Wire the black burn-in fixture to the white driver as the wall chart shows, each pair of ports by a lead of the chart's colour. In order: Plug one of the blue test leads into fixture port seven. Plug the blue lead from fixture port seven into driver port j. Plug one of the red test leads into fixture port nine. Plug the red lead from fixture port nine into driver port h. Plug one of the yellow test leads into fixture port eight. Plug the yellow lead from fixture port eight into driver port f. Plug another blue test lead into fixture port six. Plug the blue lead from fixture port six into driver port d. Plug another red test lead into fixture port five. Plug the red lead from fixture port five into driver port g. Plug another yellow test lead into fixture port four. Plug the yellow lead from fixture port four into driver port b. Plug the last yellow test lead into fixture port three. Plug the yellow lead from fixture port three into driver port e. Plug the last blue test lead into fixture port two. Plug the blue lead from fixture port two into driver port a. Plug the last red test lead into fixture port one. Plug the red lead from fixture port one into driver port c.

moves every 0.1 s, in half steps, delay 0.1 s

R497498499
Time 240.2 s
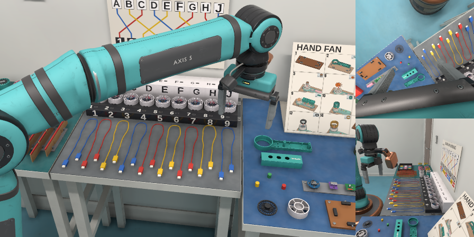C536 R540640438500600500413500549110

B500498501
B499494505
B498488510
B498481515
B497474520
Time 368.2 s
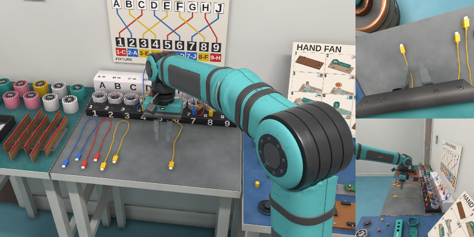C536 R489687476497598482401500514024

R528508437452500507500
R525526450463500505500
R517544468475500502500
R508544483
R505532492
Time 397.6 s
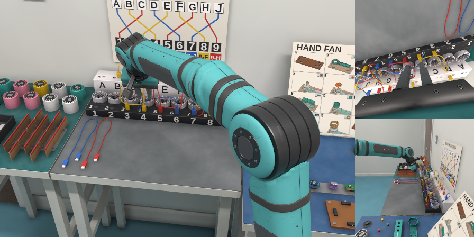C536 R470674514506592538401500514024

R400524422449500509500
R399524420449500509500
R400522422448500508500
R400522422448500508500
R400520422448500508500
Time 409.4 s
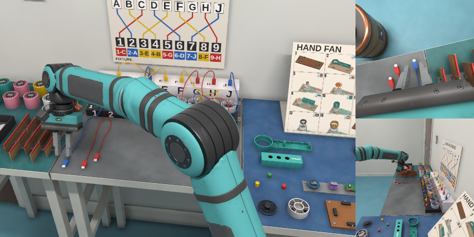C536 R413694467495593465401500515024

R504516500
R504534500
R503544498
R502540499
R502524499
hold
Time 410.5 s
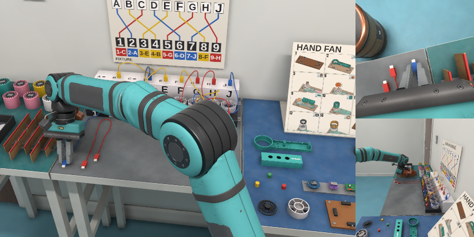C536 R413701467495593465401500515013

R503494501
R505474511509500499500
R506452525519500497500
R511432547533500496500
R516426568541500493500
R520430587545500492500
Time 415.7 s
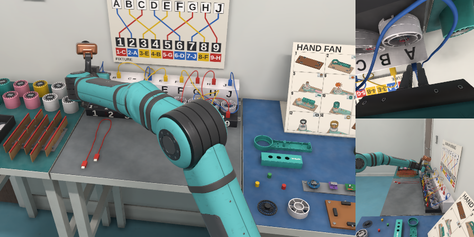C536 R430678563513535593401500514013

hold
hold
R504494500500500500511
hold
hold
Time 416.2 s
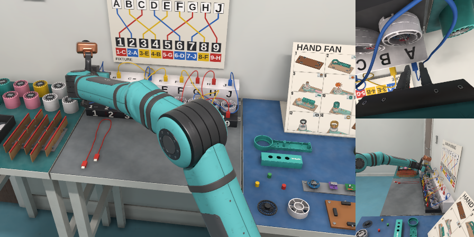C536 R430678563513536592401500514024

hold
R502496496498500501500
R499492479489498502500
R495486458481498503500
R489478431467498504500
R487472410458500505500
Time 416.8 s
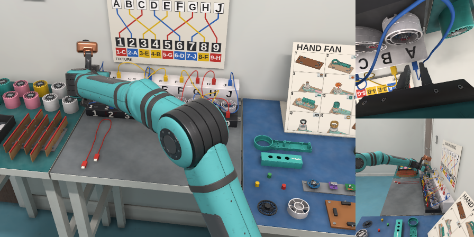C536 R430678561513540591401500514024

R484470398452500507500
R484472391451498508500
R484478391451498508500
R489484391449498506500
R491494394449498506500
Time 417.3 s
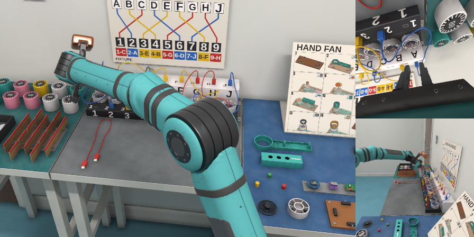C536 R428673542510565576401500513024

R494502395448498508500
R496510398448500508500
R500516400448500508500
R503518401449500506500
R503522401449498506500
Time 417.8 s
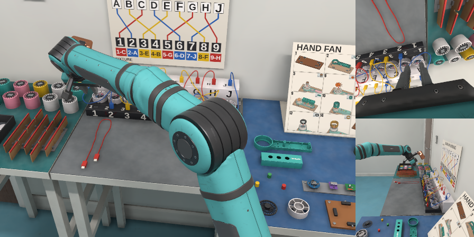C536 R426674522507586550401501512024

R504522400449498506500
R503522401448500508500
R503520401448500508500
R503520401448500508500
R504518400449500506500
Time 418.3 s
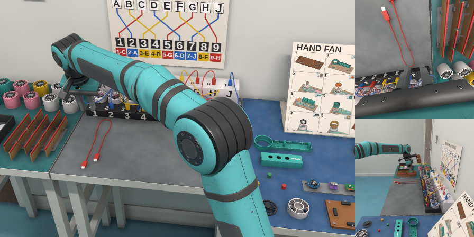C536 R427678503503598518401501511024

R505518401449500506500
R505516401449500506500
R505516401448500508500
R505514401447500506500
R504516402449498506500
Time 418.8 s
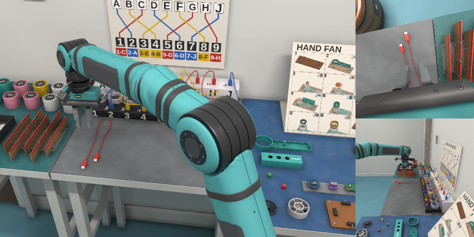C536 R427682484499599485400500510024

R505526409453498504500
R505540419458500505500
R505552445471500502500
R504558469
R504544488493500500500
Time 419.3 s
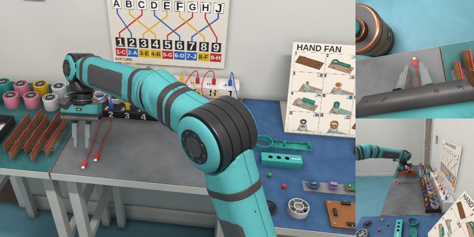C536 R427688467496590456400500509024

hold
hold
hold
hold
R502516499
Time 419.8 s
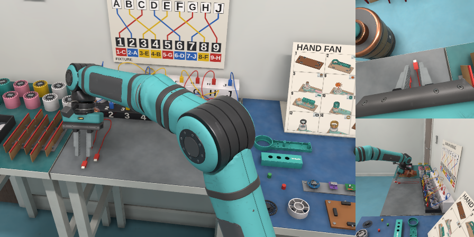C536 R428694466496588454400500509024

R502534499
R502544499
R502540499
R503524498
R503512498
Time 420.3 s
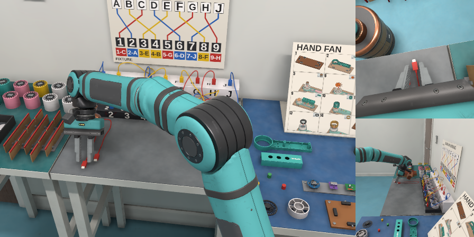C536 R428700466496588453400500509024

hold
R502498499500500500476
hold
hold
hold
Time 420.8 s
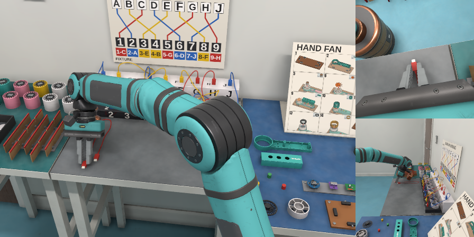C536 R428701466496588453400500509013

R503494501
R503478508509502499500
R503460515521502499500
R503450531533502496500
R502450544542500495500
R502462558546500494500
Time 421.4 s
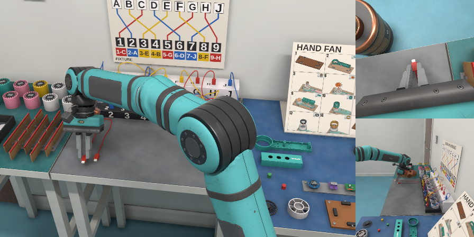C536 R428696468497593463400500510013

R501474568548500493500
R501480571551502494500
R502480573551502494500
R502480573551502494500
R502478573551500494500
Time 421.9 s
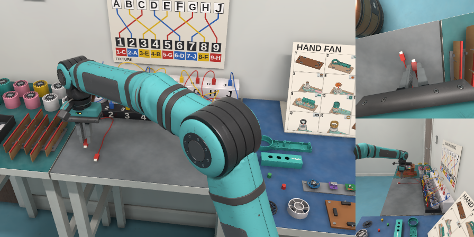C536 R428691482500600494401501511013

R502480573551500494500
R500478574551500494500
R500478574551502494500
R500478574551502494500
R502476573551502494500
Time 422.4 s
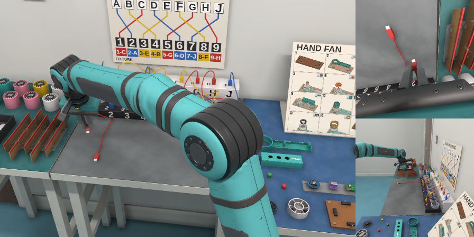C536 R427688496504596527401501512013

R501476571551502494500
R501474571551500494500
R501474571552500492500
R501476571551500494500
R501480571551502494500
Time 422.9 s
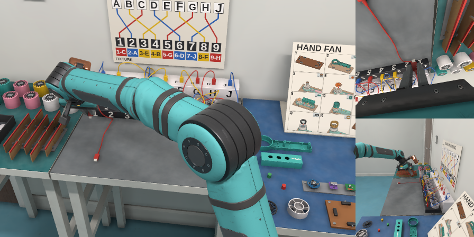C536 R427683510508582557401501513013

R501490571548502493500
R502500573546502494500
R500512574542500495500
R502520573540500496500
R501524564533500496500
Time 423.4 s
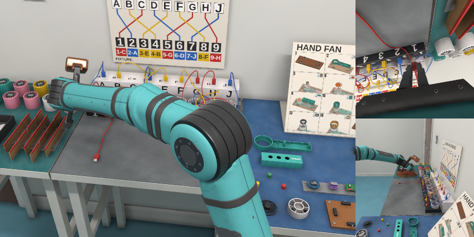C536 R426683524512560579401500514013

R500522552528500496500
R501512535
hold
hold
hold
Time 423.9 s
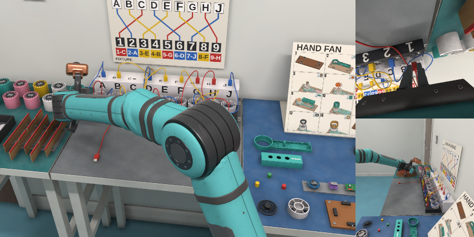C536 R426687533513548587401500514013

hold
hold
hold
R503496498
R504496500
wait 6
R502504496503500501500
R502510496
R501516494
R501516497
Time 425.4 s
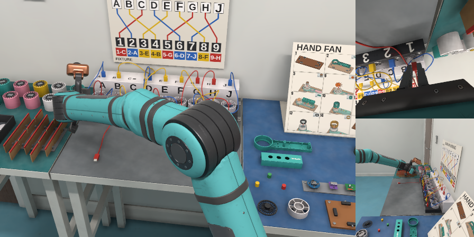C536 R426687533512547587401500514013

R502516499
R502514499
R503516501
R503518498
R502524499
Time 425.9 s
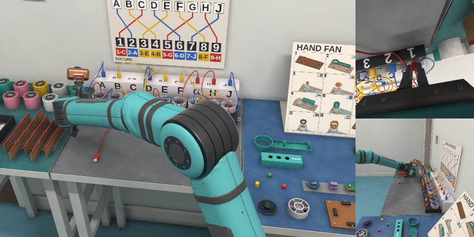C536 R426691532512547588401500514013

R502530499
R502528499
hold
hold
hold
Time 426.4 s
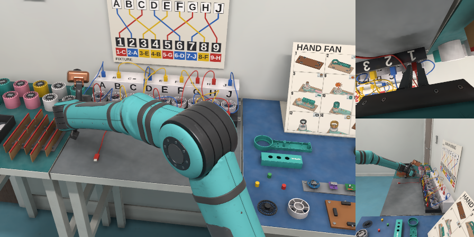C536 R426692532512544589401500514013

R504508500
R504496500
R504494500
hold
R503494498
hold
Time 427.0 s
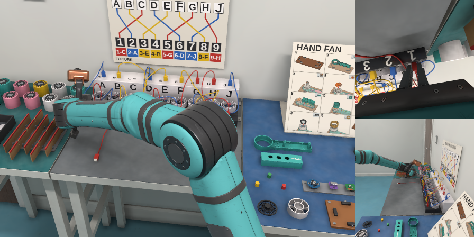C536 R426692533512547587401500514013

hold
R503494498500500500511
hold
hold
R502496499
R500494488496500500500
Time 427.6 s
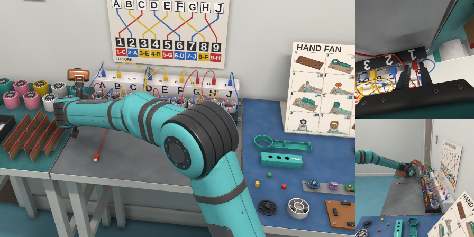C536 R426692532512547587401500514024

R496488467485500503500
R497484447474500505500
R500484433464500507500
R505488430455500508500
R507494434451498508500
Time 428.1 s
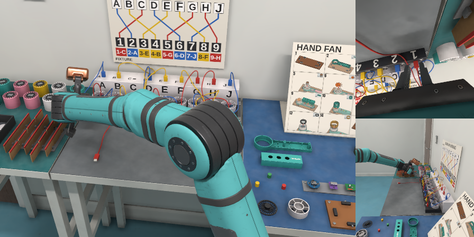C536 R426690525512558580401500514024

R510494434448498508500
R512496437448498508500
R512496437449498506500
R512496437449498506500
R514494436451498508500
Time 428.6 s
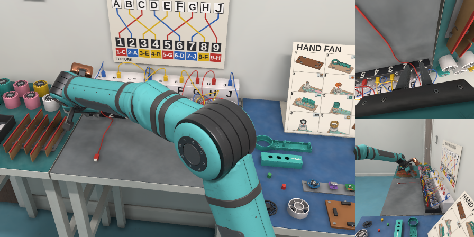C536 R427690513508582557401501513024

R514494436449498509500
R514492436449498509500
R514492436448498508500
R514492436448498508500
R514492436449500506500
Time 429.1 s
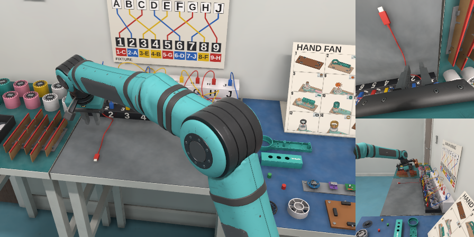C536 R430689501504596526401501511024

R515492435449500506500
R515490435449500506500
R515488435448498508500
R515488435448498508500
R514486436448498508500
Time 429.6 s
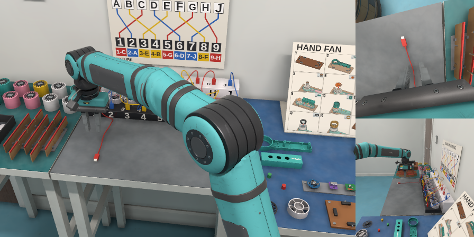C536 R433688488499600493401500510024

R514486436448498505500
R515492438451498505500
R515508443453500504500
R513526454462500503500
R509544470475500502500
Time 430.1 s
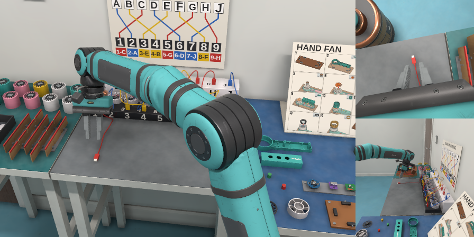C536 R435687476496592461400500509024

R506544487
R504532495
hold
R502504499
hold
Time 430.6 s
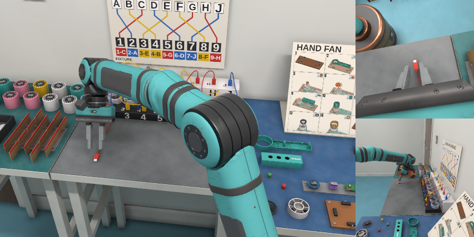C536 R436693474496588453400500509024

hold
hold
R502516499
R502532499
R502542499
R502540499
